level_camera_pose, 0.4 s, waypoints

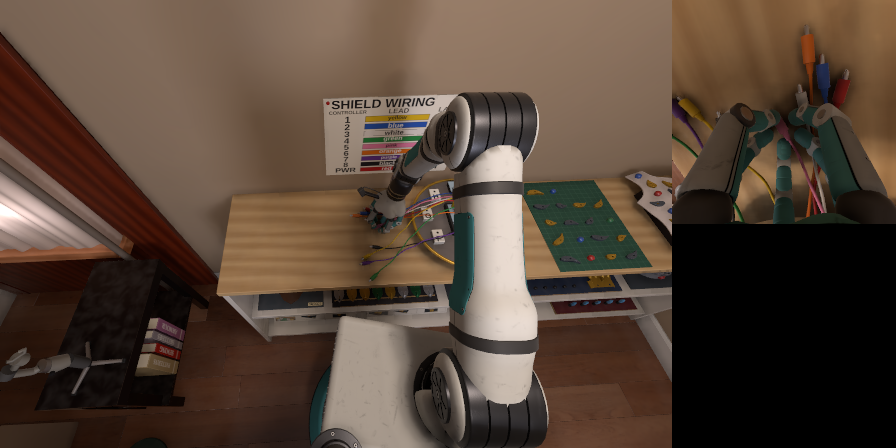R 150 845 531, -19 98 -8, 91 21 37, 26, tips 0 -21 147, 21 -6 146, 12 17 147, -13 17 147, -20 -6 147. Base. Camera 864, 0 85 53, 100 0 0
R538711383481598492591521537026t500500500i500500500m500500500r500500500l500500500 B500500500

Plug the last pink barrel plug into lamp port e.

R536712382481598492591521537017t500505497i494502497m496494497r504494497l506502497
